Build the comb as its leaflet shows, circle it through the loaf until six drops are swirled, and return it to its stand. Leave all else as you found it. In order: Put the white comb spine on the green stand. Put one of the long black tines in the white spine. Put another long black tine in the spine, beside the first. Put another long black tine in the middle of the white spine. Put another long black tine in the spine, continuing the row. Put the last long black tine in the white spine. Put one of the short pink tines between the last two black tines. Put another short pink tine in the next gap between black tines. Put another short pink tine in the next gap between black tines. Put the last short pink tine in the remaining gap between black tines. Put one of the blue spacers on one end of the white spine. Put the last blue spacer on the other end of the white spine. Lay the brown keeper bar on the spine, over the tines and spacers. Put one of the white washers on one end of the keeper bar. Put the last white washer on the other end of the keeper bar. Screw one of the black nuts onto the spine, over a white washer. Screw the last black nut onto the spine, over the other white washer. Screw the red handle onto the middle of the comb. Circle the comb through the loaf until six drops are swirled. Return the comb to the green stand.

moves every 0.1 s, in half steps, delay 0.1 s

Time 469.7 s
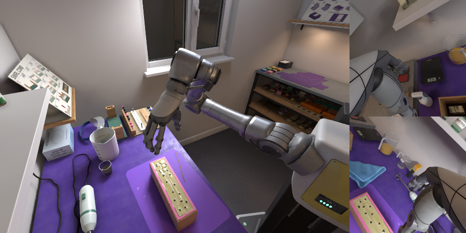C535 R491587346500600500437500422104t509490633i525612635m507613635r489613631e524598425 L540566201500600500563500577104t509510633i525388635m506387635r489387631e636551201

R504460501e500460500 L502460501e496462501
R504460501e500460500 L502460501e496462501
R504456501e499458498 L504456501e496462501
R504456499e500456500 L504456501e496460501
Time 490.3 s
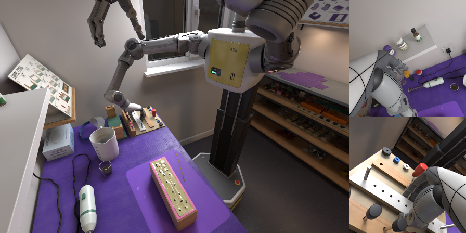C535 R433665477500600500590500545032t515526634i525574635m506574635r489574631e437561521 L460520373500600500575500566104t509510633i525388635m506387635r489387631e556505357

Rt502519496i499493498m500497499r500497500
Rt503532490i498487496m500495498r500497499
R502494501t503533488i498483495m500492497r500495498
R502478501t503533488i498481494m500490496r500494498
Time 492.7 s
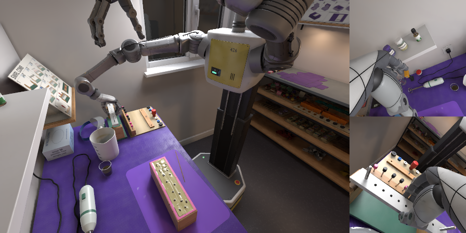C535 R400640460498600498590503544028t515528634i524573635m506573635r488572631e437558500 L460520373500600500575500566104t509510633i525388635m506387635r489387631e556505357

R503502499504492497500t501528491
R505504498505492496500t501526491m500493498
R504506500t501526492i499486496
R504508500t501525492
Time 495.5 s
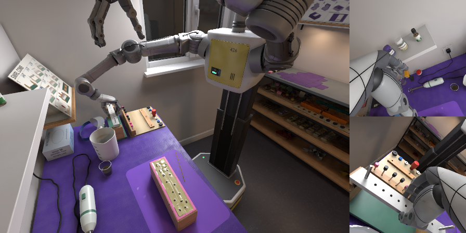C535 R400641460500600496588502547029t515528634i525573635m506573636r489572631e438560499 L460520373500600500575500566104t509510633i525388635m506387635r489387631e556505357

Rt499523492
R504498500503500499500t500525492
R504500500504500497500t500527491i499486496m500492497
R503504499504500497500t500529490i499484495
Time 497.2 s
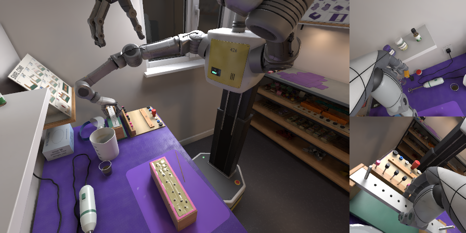C535 R400645460502600499588499547031t515526634i525574635m507574635r489573631e439564495 L460520373500600500575500566104t509510633i525388635m506387635r489387631e556505357

Ri500501500m500501500r500502500
Rt500499501i500502500m500502500r500502500
Rt499496501i500505500m500504500r500505500
Rt499496500i500503500r500504500
R506496501t500498500
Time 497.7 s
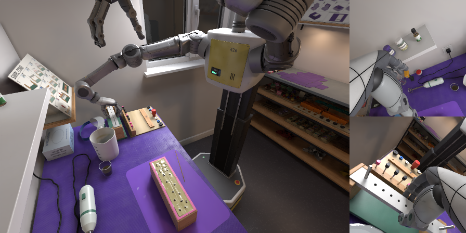C535 R400645460502600499588499547038t514523634i525578635m507578636r489577631e439564495 L460520373500600500575500566104t509510633i525388635m506387635r489387631e556505357

hold
R506482501
R506462501
R506450501r500501501
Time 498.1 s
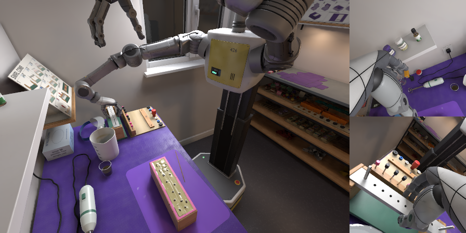C535 R400643460502600498588499547040t514522634i525579635m507579636r489578631e438561497 L460520373500600500575500566104t509510633i525388635m506387635r489387631e556505357

R505452503
R504468500
R503486502
R504496500
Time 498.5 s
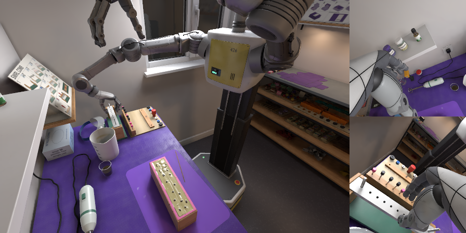C535 R400635460501600498588499547040t514522634i525579635m507579636r489580632e438557498 L461520373500600500575500566104t509510633i525388635m506387635r489387631e556505357

hold
hold
hold
Ri500501500
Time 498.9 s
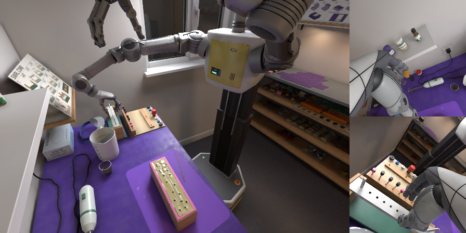C535 R400635460502600499588499547040t514522634i525579635m507579636r489580632e438557498 L460520373500600500575500566104t509510633i525388635m506387635r489387631e556505357

Rt499496501i499507501m499494497r500497499
Rt497485502i496518502m499477481r499481490
Rt496475500i495526500m499472464r499468471
Rt496474498i494522498m500480457r500470452
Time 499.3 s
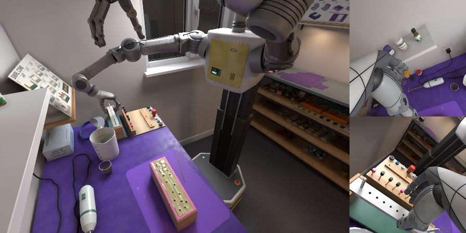C535 R400635460502600499588499547053t511507636i521598637m506555614r488558618e438557498 L460520373500600500575500566104t509510633i525388635m506387635r489387631e556505357

Ri496515497m500492468r500487457
Ri497507498m501497487r501496476
Rm501499493r501500490
Ri499500500r501500495
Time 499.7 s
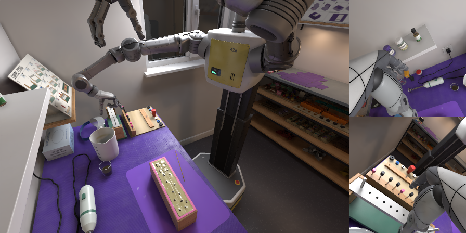C535 R400635460502600499588499547073t509490633i517613634m506547583r489543575e438557498 L460520373500600500575500566104t509510633i525388635m506387635r489387631e556505357

R506496501500494500500t501504501i500497501
R512494500500476500500t501507500i499494501
R517490498499456502500t502510500i500491501
R523488499501436503500t502510500i500491500
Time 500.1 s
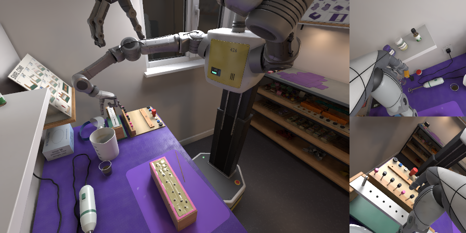C535 R402634460502600498579500561062t510498634i516605636m507547580r489543572e437554498 L460520373500600500575500566104t509510633i525388635m506387635r489387631e556505357

R525488500501424503500t502510500i500491500
R526488499502420501500t502510500i500491500
R526488499502420501500t502510500i500490500e504452493
R523490499502420501500t502510500i500489500
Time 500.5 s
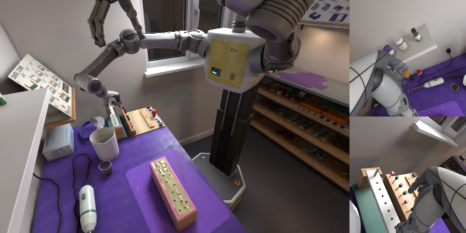C535 R406633460501600499531500595043t512511634i516593636m507547580r489543572e437543499 L460520373500600500575500566104t509510633i525388635m506387635r489387631e556505357

R523490499502420501500t502511500i500489500
R522490498502422501500t502509500i500490500
R522490498499422502500t501508500i500490500
R526492499499420502500t501506501i500489500
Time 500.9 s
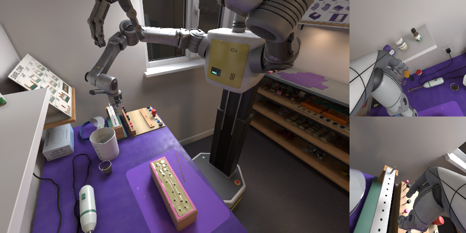C535 R410631459500600500471500596024t514523634i516579636m507547580r489543572e438533503 L460520373500600500575500566104t509510633i525388635m506387635r489387631e556505357

R531492499502422501500t501507501i500489500
R531492497502420501500t501508500i500494500
R531494497501420503500t501504500i500497500e506468526
R531498499501422503500t500501499i500498499e506472531
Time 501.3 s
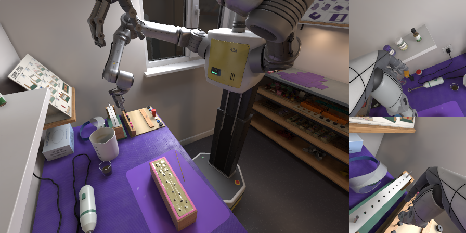C535 R416630459499600500421499561011t515531634i517570636m507547580r489543572e439525510 L460520373500600500575500566104t509510633i525388635m506387635r489387631e556505357

R531500499502422501500t500504498i500493498m500500499r500500499e505480535
R528502500500422500500t500502500i499500500m499500500e506484542
R525504500499422502500i500502501m500500501
R522506501499422502500m500500501
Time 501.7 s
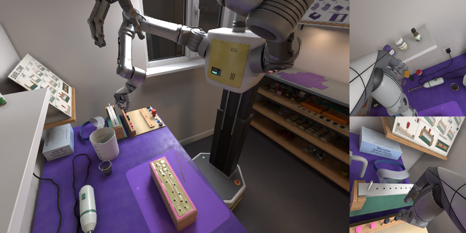C535 R422631459498600500400498506008t516533634i516568635m506547580r489543571e441521519 L460520373500600500575500566104t509510633i525388635m506387635r489387631e556505357

R521512500499424502500
R521526500499434502500
R521538500500450500500r500500501e497528526
R513546501498476499500e491542511
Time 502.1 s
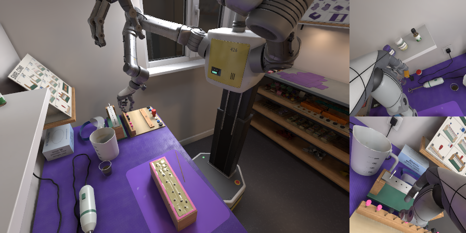C535 R426637458497600500410497457009t516533634i517569636m507547580r489543571e442523528 L460520373500600500575500566104t509510633i525388635m506387635r489387631e556505357

R504546500498494499500e489542496
R503526499
hold
hold
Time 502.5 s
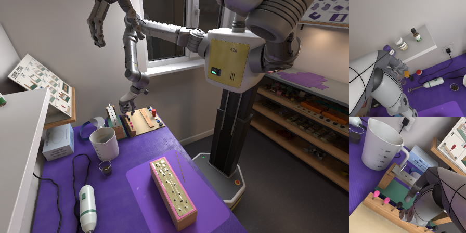C535 R426643458498600499411498455009t516533634i517569636m507547580r489543572e440528528 L460520373500600500575500566104t509510633i525388635m506387635r489387631e556505357

R501506494
R499516486499502502500
R501520487
R500520496
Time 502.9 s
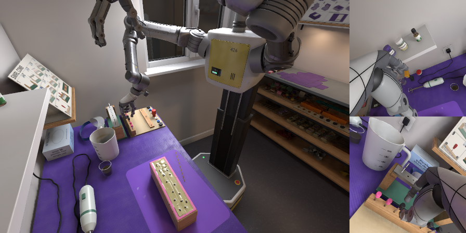C535 R426646456497600499411497455009t516533634i517569636m507547580r489543572e439531525 L460520373500600500575500566104t509510633i525388635m506387635r489387631e556505357

R502512501
hold
R504496500
R504496500500500500500t500502500i500498500
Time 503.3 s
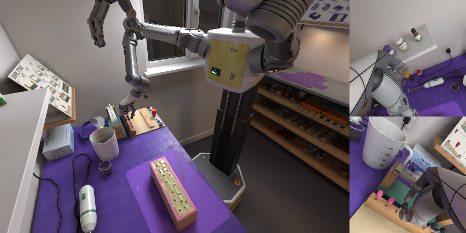C535 R426648456497600499411497455009t516533634i517569636m507547580r489543572e439532525 L460520373500600500575500566104t509510633i525388635m506387635r489387631e556505357

Rt501505500i500494500
hold
Rt501505500i501494500
Rt501504500i501494500
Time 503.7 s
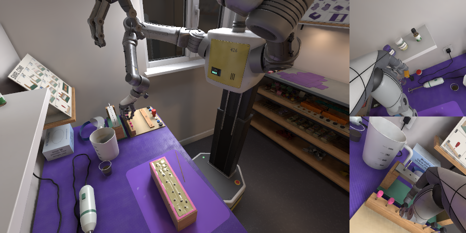C535 R426648456497600499411497455002t516537634i517563636m507547580r489543572e439532525 L460520373500600500575500566104t509510633i525388635m506387635r489387631e556505357

Rt500502499i500497499
Rt501506498i501493497m500500498r500500498
Rt501510497i502490496m500500496r500500497
R503494499t501510497r500500497
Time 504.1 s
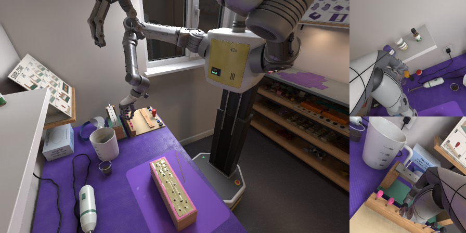C535 R426648456497600499411497455000t516538634i517561635m507547578r489544570e439532525 L460520373500600500575500566104t509510633i525388635m506387635r489387631e556505357

R503476499t501511497m500500497r500500497
R503452499t501510497i501490497m500500497r500500497
R504434500t501510497m500500497r500500497
R503424499t501510497m500500497r500500497e516450520
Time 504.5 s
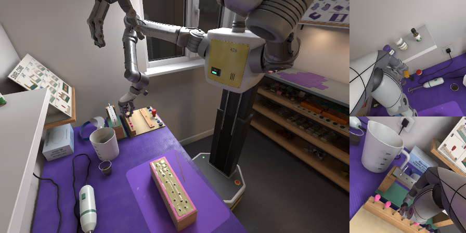C535 R426639456497600499411497455000t517538634i517561636m507547574r489544566e441527529 L460520373500600500575500566104t509510633i525388635m506387635r489387631e556505357

R498414495t501510497m500500497r500501497e520444518
R491408483e520446514
R472422464t501510497m500500497r500501497e512460491
R455444445e502472464
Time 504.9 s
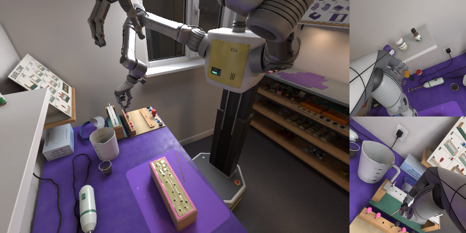C535 R422621452497600499411497456000t517538634i517561636m507547571r489545563e445516532 L461520373500600500575500566104t509510633i525388635m506387635r489387631e556505357

R455470445t501510497m500500497r500501498
R466488455
R483498477t501510497m500501498r500502499
hold
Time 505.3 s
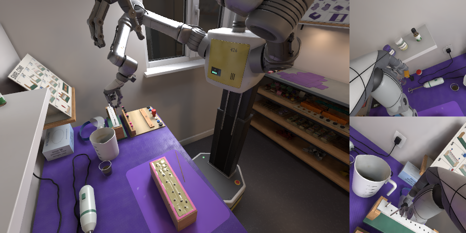C535 R414618443498600499411498455000t517538634i517561636m507548568r489546560e444514524 L460520372500600500575500566104t509510633i525388635m506387635r489387631e556505357

R505496503
hold
R501498498
R489510496499500502500
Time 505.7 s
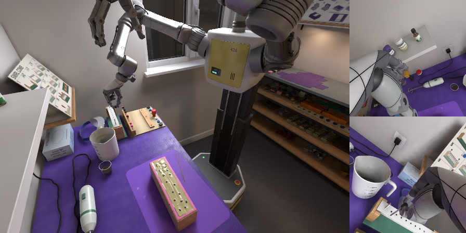C535 R414618443497600499411497455000t517538634i517561636m507549568r489547560e444514524 L461520373500600500575500566104t509510633i525388635m506387635r489387631e556505357

R479522497498500503500
R480524498498500503500
R489518499498500503500
R497514501
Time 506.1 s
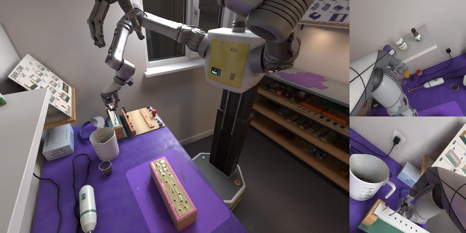C535 R410623442496600498411495455000t517538634i517561636m507549568r489547560e442518523 L460520373500600500575500566104t509510633i525388635m506387635r489387631e556505357

R502512501
R503510499
R503510499
R503508499
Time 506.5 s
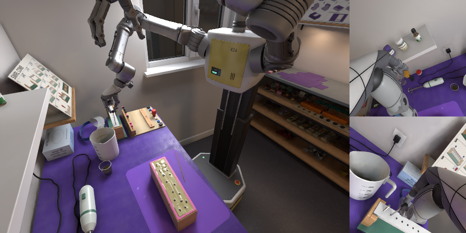C535 R410626443495600497411495456000t517538634i517561636m507549568r489547560e442520521 L461520373500600500575500566104t509510633i525388635m506387635r489387631e556505357

hold
hold
hold
hold
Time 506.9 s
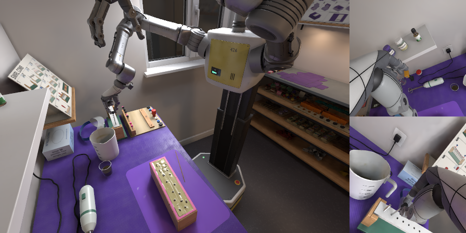C535 R409626443495600497411494456000t517538634i517561636m507549568r489547560e441520521 L460520373500600500575500566104t509510633i525388635m506387635r489387631e556505357

hold
hold
R503496499
hold
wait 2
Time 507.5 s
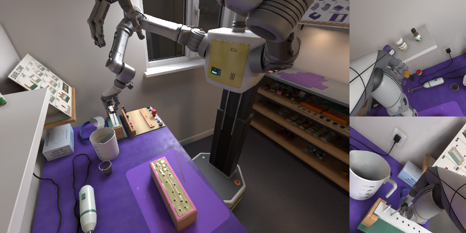C535 R409626442495600497411494456000t517538634i517561636m507549568r489547560e442520521 L460520373500600500575500566104t509510633i525388635m506387635r489387631e556505357

R504516500
R503534499
R503550499
R503556499
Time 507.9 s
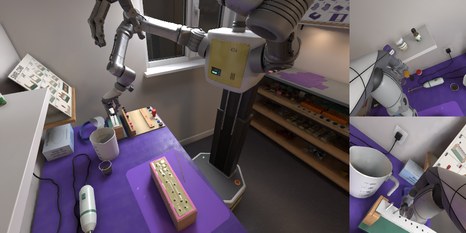C535 R409633442495600497411495455000t517538634i517561636m507549568r489547560e440524519 L460520373500600500575500566104t509510633i525388635m506387635r489387631e556505357

R503548502e491532472
R503534502t501508498i501493498
R504516500t500503499i500497499
R506504501t500499500i500500499
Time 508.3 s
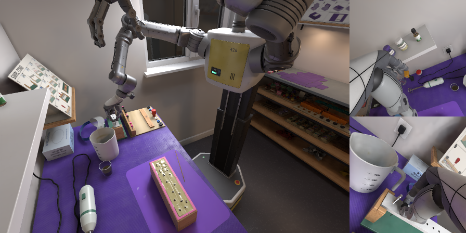C535 R409641442495600497411495456001t516538634i517562636m507549568r489547560e439529516 L460520373500600500575500566104t509510633i525388635m506387635r489387631e556505357

Ri500501500
Rt500499500
R503498499i500501500
Rt500497500i500502500
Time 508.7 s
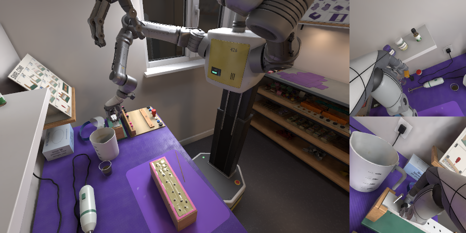C535 R409642443495600497411494456003t516536634i517563636m507548568r489547560e439529516 L460520373500600500575500566104t509510633i525388635m506387635r489387631e556505357

hold
Rt500499500i500503500m500500502r500499502
Rm500499505r500498505
R504492500i499501500m500499504r500497507
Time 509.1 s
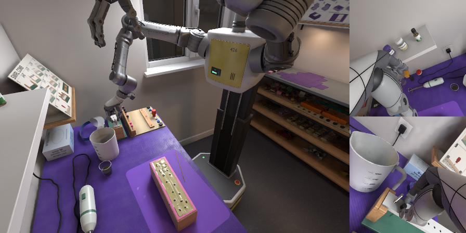C535 R409642442495600497411494456007t516534634i517566636m507548570r489546562e439529516 L460520373500600500575500566104t509510633i525388635m506387635r489387631e556505357

R505474503t500498500i499502500m500499507r500498507
R508458509m500500505r500499505
R525476537m500501504r500500503
R541506566501500498500m500500502r500500502
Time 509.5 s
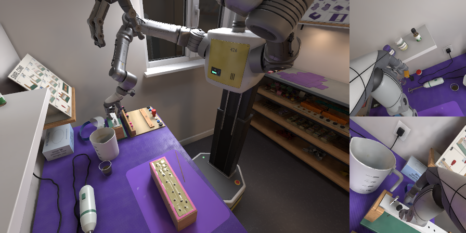C535 R411636446495600497411494455009t516533634i516568636m507547577r489544570e440526521 L460520373500600500575500566104t509510633i525388635m506387635r489387631e556505357

R551524581502500497500m500500502
R548528578502500497500m499500502
R540526564m499500502e505510532
R531518543m500500502e503506520
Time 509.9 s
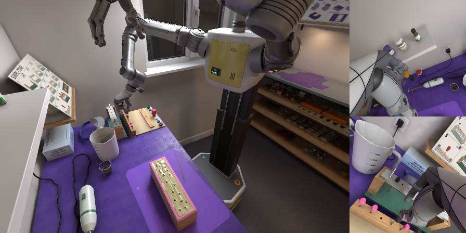C535 R421642462497600498411496455009t516533634i516568636m506547579r489544571e441528533 L460520373500600500575500566104t509510633i525388635m506387635r489387631e556505357

R518508521503500499500e501506510
R508502507e499502502
R504498500e498500495
hold
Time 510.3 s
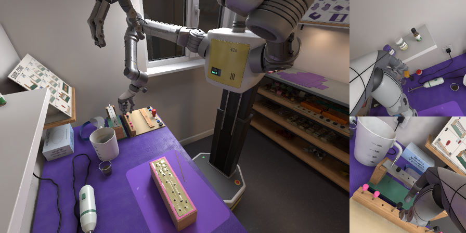C535 R423643465497600499411497455009t516533634i516568636m507547580r489544571e442528535 L460520373500600500575500566104t509510633i525388635m506387635r489387631e556505357

R503498499
R499506493
R499514486
R500520488
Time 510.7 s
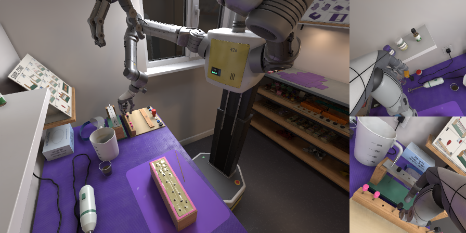C535 R422645463497600499411497455009t516533634i516568636m507547580r489544571e441530533 L460520373500600500575500566104t509510633i525388635m506387635r489387631e556505357

R501520494
R503510499
hold
hold
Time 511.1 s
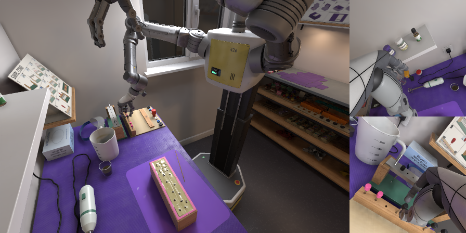C535 R422648463497600499411497455009t516533634i516568636m507547580r489544571e440532531 L460520373500600500575500566104t509510633i525388635m506387635r489387631e556505357

R504498500t500502500i500497500
Rt501505500i501494500
Rt501505500i501493500
Rt501505500i501493500
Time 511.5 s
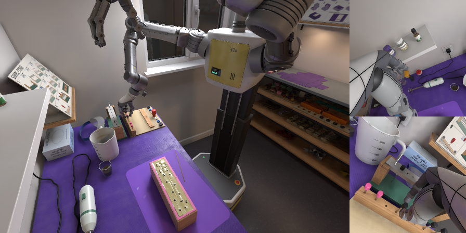C535 R422648463497600499411497455003t516536634i517563636m507547580r489544571e440532531 L460520373500600500575500566104t509510633i525388635m506387635r489387631e556505357

Rt501505500i501493500
Rt500504499i500495498
Rt501508497i502491496m500500497r500500498
Rt501511496i502490495r500500497
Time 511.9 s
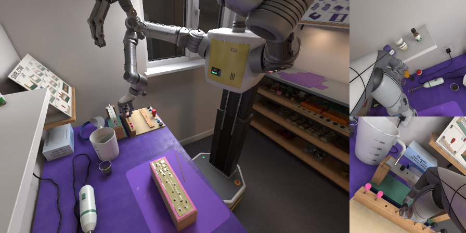C535 R422648463497600499411497455001t516537635i517561636m507547580r489544570e440532531 L460520373500600500575500566104t509510633i525388635m506387635r489387631e556505357

R503494499t501510496m500500496r500500497
R503474499t501511497i501488497m500500497r500500497
R503452499t501511497m500500497r500500497
R504436500t501511497i502488496m500500497r500500497
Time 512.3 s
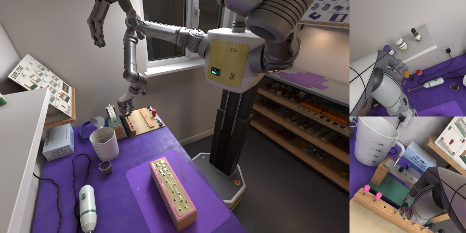C535 R422643463497600499411497455000t516538634i517561636m507547575r489544566e441529534 L460520373500600500575500566104t509510633i525388635m506387635r489387631e556505357

R504428500e516454516
R497416496t501511497m500500497r500501497
R491410488
R470420472t501511497m500500497r500501497
